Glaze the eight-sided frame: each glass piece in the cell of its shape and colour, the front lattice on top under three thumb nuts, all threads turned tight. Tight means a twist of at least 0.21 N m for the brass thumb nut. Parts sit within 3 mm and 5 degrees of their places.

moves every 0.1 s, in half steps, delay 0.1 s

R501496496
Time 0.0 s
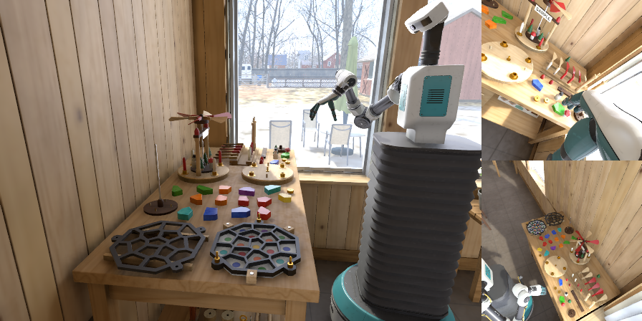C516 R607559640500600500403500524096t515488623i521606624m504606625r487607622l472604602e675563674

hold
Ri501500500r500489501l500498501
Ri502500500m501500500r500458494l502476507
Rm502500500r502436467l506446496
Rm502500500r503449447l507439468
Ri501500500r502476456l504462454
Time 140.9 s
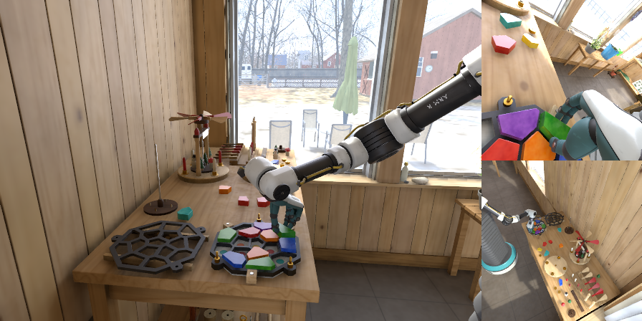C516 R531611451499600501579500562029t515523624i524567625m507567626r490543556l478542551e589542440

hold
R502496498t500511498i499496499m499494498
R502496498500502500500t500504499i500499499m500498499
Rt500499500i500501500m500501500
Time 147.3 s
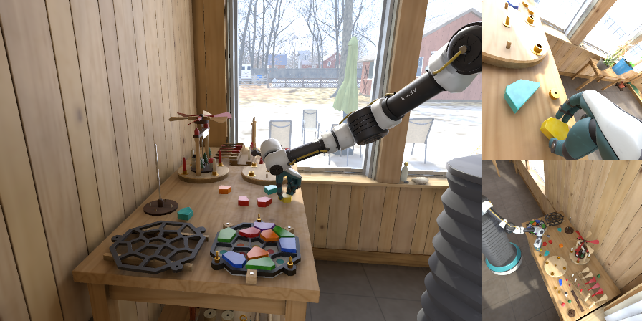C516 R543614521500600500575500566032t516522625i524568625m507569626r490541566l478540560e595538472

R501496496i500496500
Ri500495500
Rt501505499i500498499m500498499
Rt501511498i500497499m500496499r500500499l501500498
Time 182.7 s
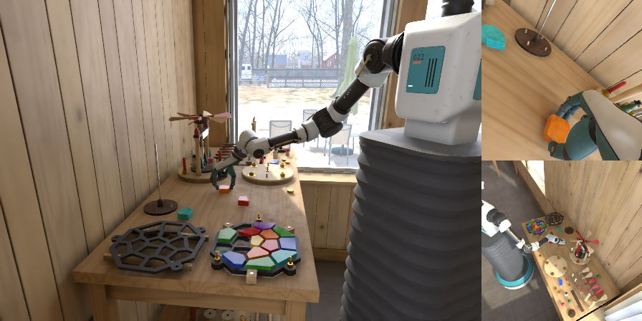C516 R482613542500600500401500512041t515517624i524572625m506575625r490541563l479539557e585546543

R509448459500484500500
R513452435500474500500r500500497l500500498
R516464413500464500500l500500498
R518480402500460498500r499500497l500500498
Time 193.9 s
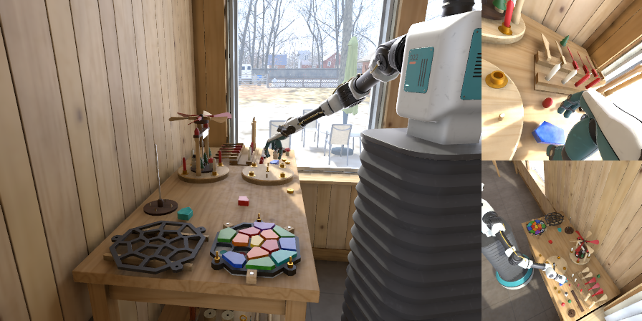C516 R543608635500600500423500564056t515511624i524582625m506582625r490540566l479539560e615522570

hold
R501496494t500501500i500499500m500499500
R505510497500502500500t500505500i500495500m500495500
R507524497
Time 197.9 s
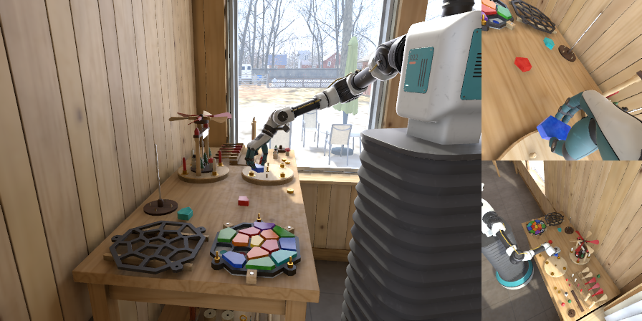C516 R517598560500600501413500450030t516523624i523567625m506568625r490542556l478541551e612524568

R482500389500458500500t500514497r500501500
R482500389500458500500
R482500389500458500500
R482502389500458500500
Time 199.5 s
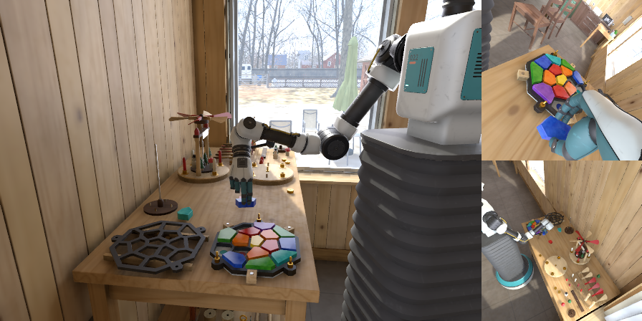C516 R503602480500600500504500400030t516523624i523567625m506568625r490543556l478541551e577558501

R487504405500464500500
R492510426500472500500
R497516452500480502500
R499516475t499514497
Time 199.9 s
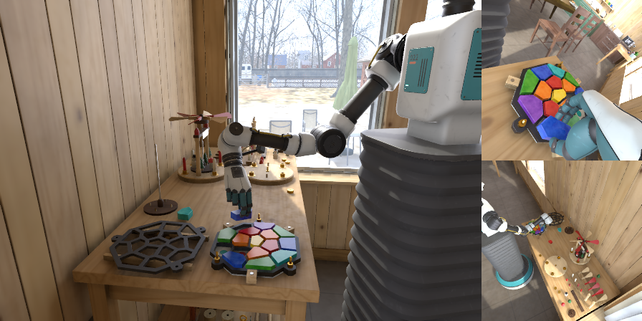C516 R500604461500600500529500404030t516523624i523567625m506568625r490543556l478541551e568551484

R500508490
R501500496500500500500
hold
hold
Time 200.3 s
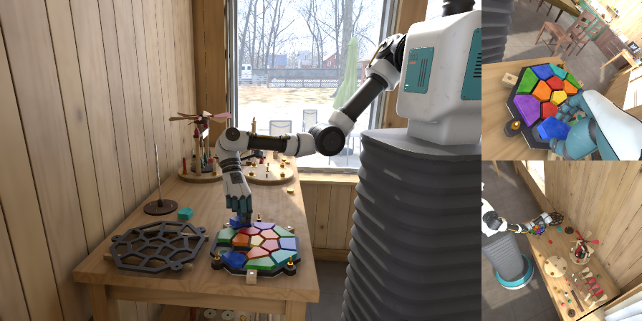C516 R500606459500600500532500405030t515523624i523567625m506569625r490543556l478541551e567550483

R504498501502496500500
R504500501502492500500
R504508501
R504514501
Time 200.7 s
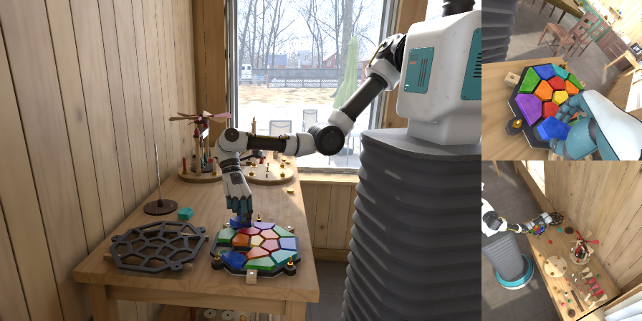C516 R500606459500600501535501406030t515523624i523567625m506569625r490543556l478541551e567550483

R504516499
R502510498500500500500
R502506498
R502504498
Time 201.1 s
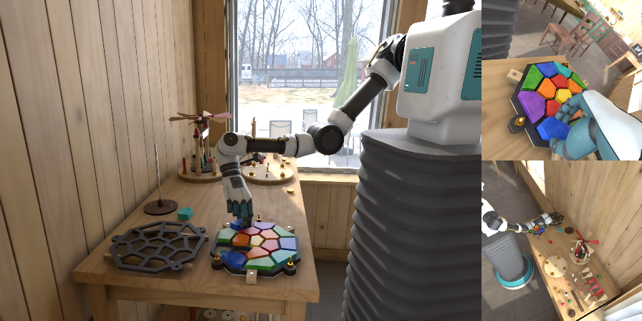C516 R500610460500600501535501406030t515523624i523567625m506569625r490543556l478541551e566550483

hold
hold
hold
hold
hold
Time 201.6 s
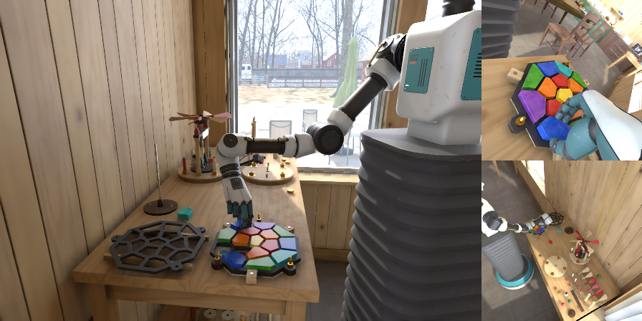C516 R500610460500600501535501406030t515523624i523567625m506569625r490543556l478541551e566549483

R502498500
Rt501514497
R502498500
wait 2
R502498500t501508499i500496499m500495499
Rt500501500i500499500m500499500
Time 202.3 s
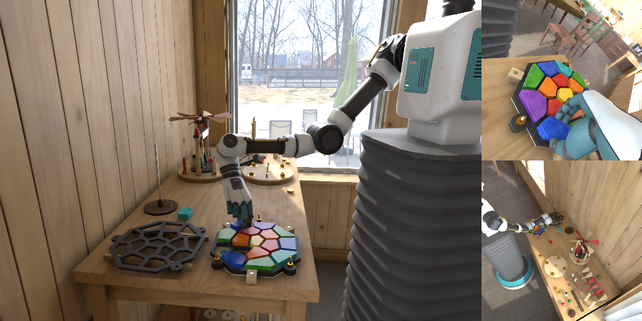C516 R500611460500600501535501406030t515523624i523567625m506569625r490543556l478541551e566549483

R502496500t500498500i500502500m500502500
R502492498t500497500i500504500m500504500
R502484502t500493500i500510500m500509500r500499501l500499501
R504476509500502500500t500486500i500517500m500515500r500500503l501498503
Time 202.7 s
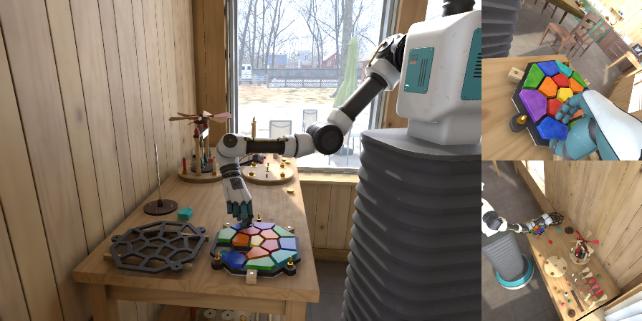C516 R500610460500600501535501406035t515520624i524570625m506572626r490543556l478541551e566550483

R504476538500510500500t500489500r500499504l501498505
R505484567500520500500r500497504l501499503
R503492595500526500500r500498506l500500502
R504496608500530500500l500500502
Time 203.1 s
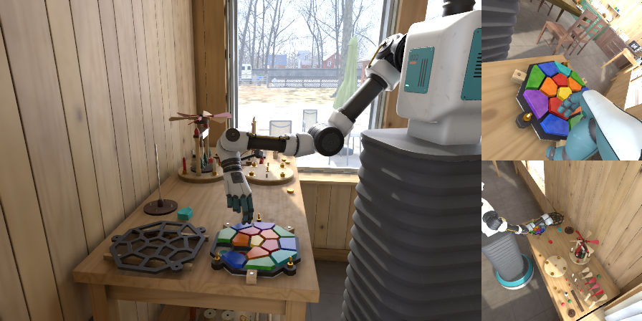C516 R501607469500600501528501404062t515509624i524585625m506585626r490541561l479539555e569553492

R503496613500532500500r500500504
R505496614500532500500l501500502
R503496613500532500500l501500502
R505498612500530500500r500500501
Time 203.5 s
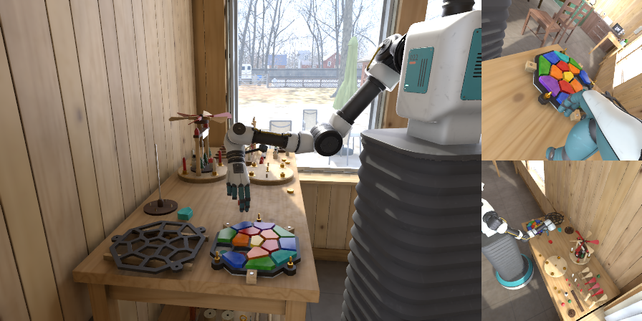C516 R501607490500600501508501400062t515508624i524585625m506585626r490540565l479539558e575555509

R506496602500528500500l500500502
R504496589500524500500l500500501
R503498566500518500500
R502500546500512500500
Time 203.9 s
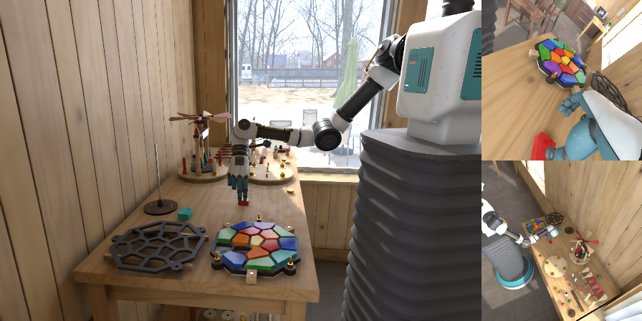C516 R501607507500600500491500400062t515508624i524585625m506585626r490540566l479539559e578554521

R501500521
R501498506500504502500
hold
hold
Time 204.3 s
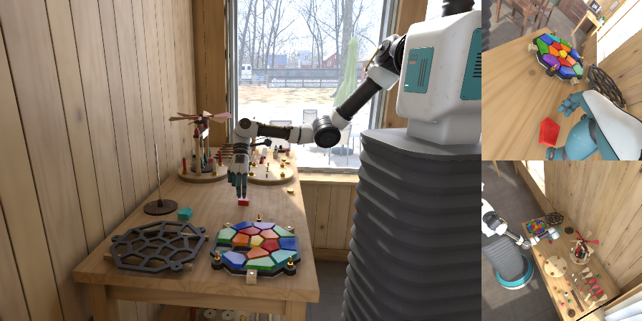C516 R501607513500600500486500401062t515508624i524585625m506585626r490540566l479539559e579553525

R502496498
R502506498t500505500i500495500m500495500
R504522499
R505532497t500505500i500495500m500495500
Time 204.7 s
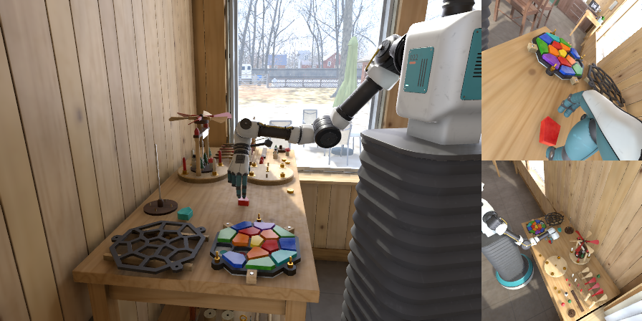C516 R501608514500600500485500401058t515510624i524583625m506583626r490540566l479539559e579553525

R502530498t500504500i500495500m500495500
R502518498t500504500i500495500m500494500
R500508498t500504500i500495500m500494500
Rt500504500i500495500m500494500
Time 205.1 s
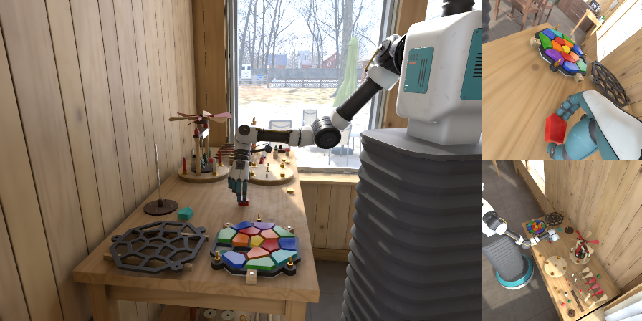C516 R502614514500600500485500401046t515515624i524577625m506576626r490540566l479539559e579553523

Rt500504500i500495500m500494500
Rt500504500i500495500m500494500
Rt500503500i500499500m500498499
R502498498t501509498i500497499m500497498r500500498l500500499
Rt501515497i499495498m500495497r500500497l501500497
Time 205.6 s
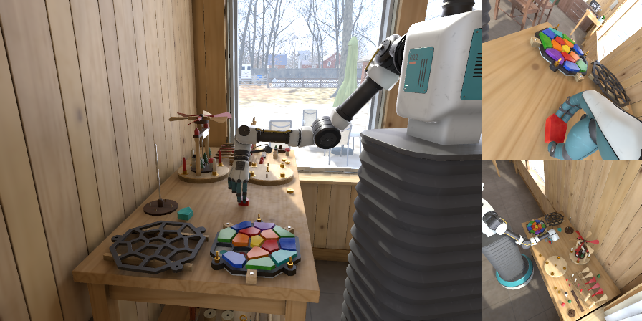C516 R501614514500600500485500401041t515517625i524573626m506571626r490540566l479539559e579553523

Rt501515497i499494499m500494498
R502494498t501515498i499492499m500492498r500500497l501501497
R506484501r500500497l501501497
R511472507
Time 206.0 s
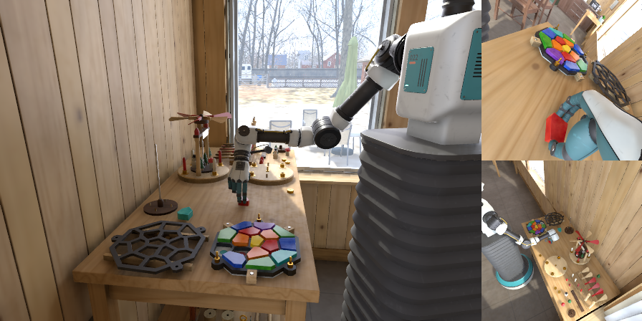C516 R501614514500600500485500401039t515519624i523573625m506572625r490540563l479539556e578553523

R526458520500496500500m500493498r500500497l500500498
R540448534500494500500
R545450539500492498500t501515497r500501497l500500498
R536458533500494500500
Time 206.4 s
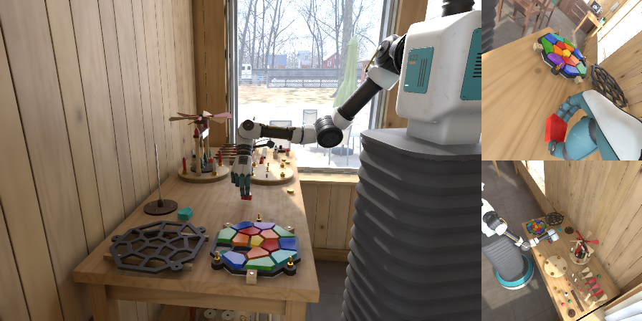C516 R505608517500600500487500401038t515518624i524572625m506571625r490540560l479540554e583553529

R522474519
R509486506r500501498l500501499
hold
hold
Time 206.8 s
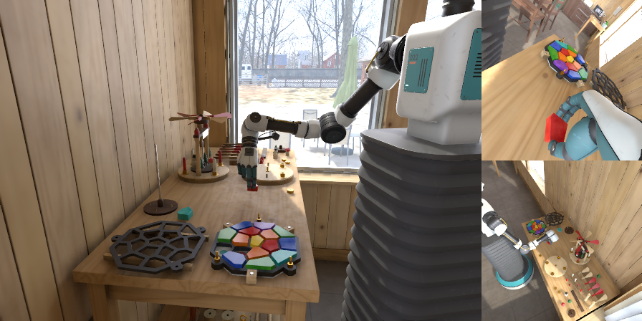C516 R510603522500600500490500401038t515519624i524573625m506571625r490541557l479540552e588551536

Rr499501499l500501499
hold
B500500505
R502496498 B499499513
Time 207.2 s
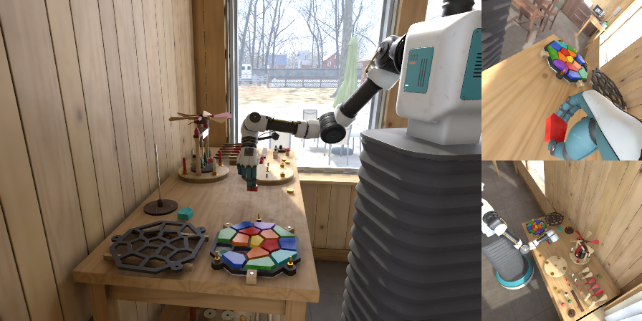C516 R510603521500600500490500400038t515519624i524573625m506571625r490542556l478542551e587551536

B499498523
B498498532
B498498542
B497497551
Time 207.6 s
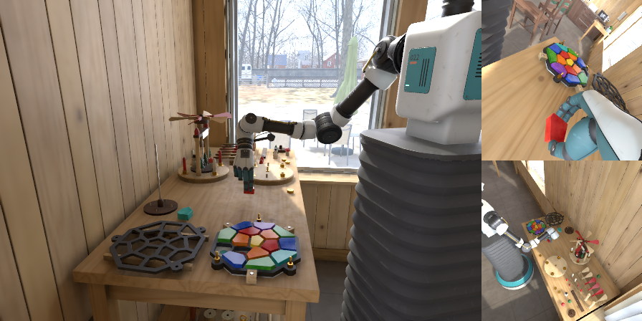C516 R504603512500600500499500400038t515519624i524573625m506571625r490542556l478542551e580551533

B497496559
B496495565
B496495571
B496495575
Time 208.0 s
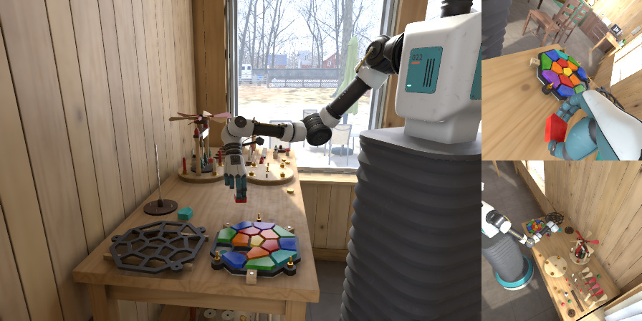C516 R497603493500600500515500401038t515519624i524573625m506571625r490542556l478542551e571551527

B496495581
B495495584
B495494585
B495494585
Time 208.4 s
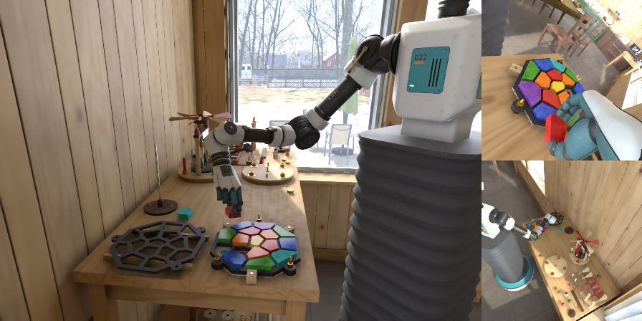C516 R492603463500600500537500407038t515519624i524573625m506571625r490542556l478542551e556551514

B495494584
B496495581
B496495578
B496495575
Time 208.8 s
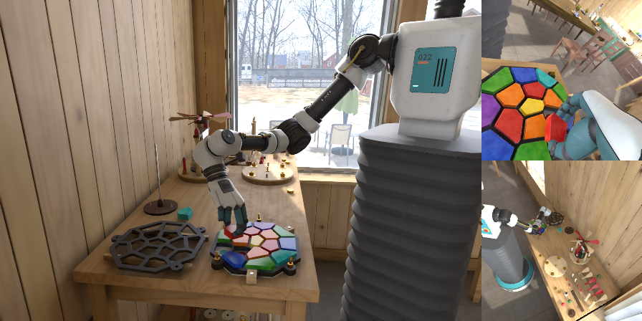C516 R494603433500600500558500419038t515519624i524573625m506571625r490542556l478542551e544551498

B496495571
B497496564
B497496557
B497497549
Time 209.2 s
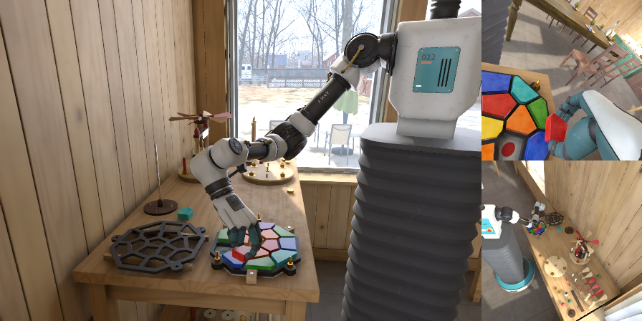C516 R502603406500600500575500433038t515519624i524573625m506571625r490542556l478542551e536551478

B497497540
B498498531
B499499522
B500500512
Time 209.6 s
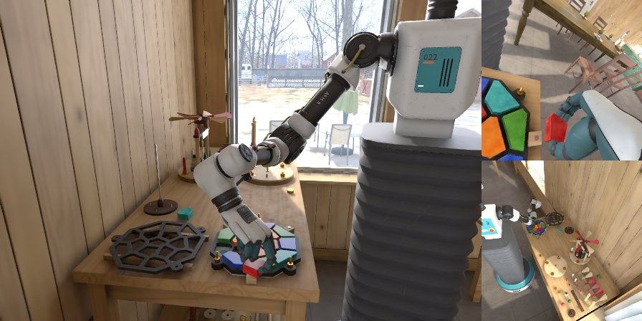C516 R508603396500600500580500440038t515519624i524573625m506571625r490542556l478542551e535551471

hold
hold
hold
R497494522500498500500
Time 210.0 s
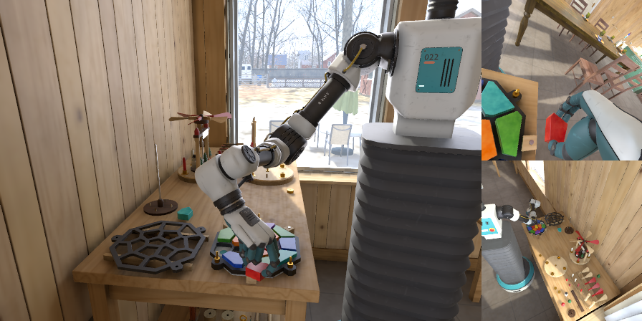C516 R508603395500600500581500441038t515519624i524573625m506571625r490542556l478542551e534551469

R492494543500494500500
R484494572500492500500
R479496592500490500500
R474496607500488500500
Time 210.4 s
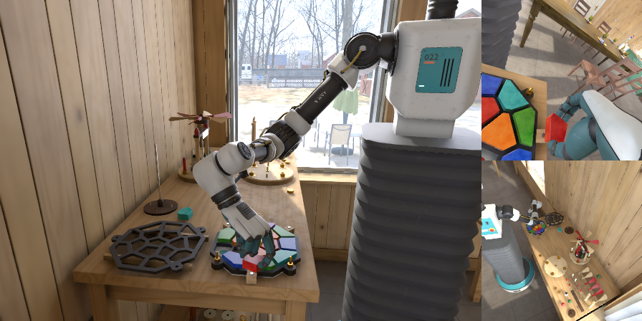C516 R505603406500600500584500445038t515519624i524573625m506571625r490542556l478542551e530547480

R476498607498486500500
R476502599498488500500
R481506584500490500500
R487512559500494500500
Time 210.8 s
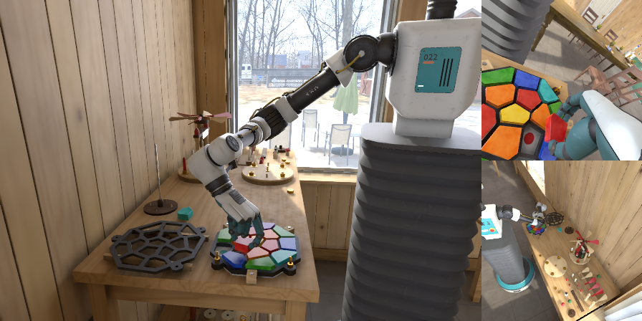C516 R501604425500600499588499452038t515519624i524573625m506571625r490542556l478542551e523536496

R494516534500496500500
R499512512
hold
hold
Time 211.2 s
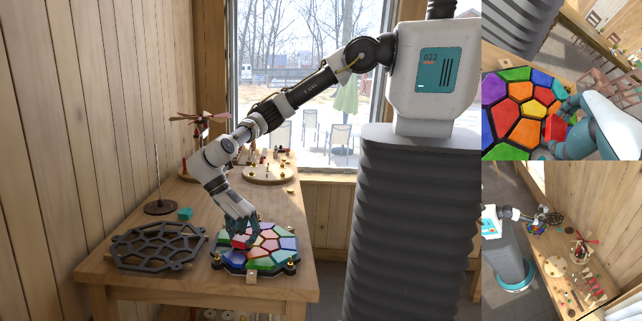C516 R500606429500600499588499453038t515519624i524573625m506571625r490542556l478542551e522535498

hold
R502498500
hold
R502502500
R502512500498498502500
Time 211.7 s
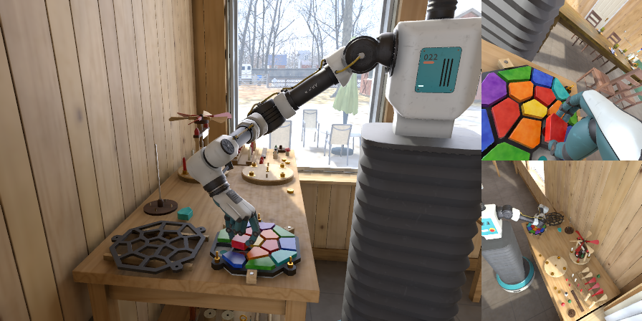C516 R499607429500600499588499453038t515519624i524573625m506571625r490542556l478542551e523535498

R502518500
R500514498
R500508498
R502504498
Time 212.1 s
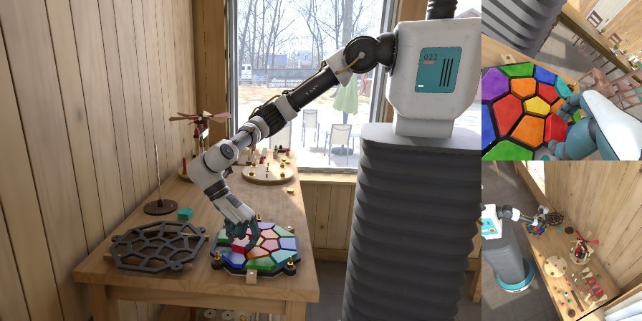C516 R499610429500600498589499454038t515519624i524573625m506571625r490542556l478542551e524537497

R502502500
R502500500
Rt500515497i500493498r500501500
hold
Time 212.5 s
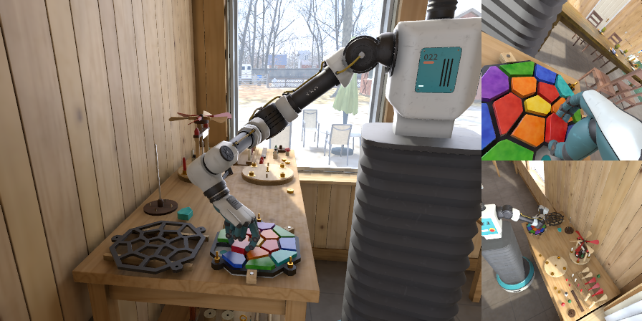C516 R499611429500600498589499454038t515519624i524573625m506571625r490542556l478542551e525538496

Rm499494499
hold
hold
Rt501507499i500496500m500496499
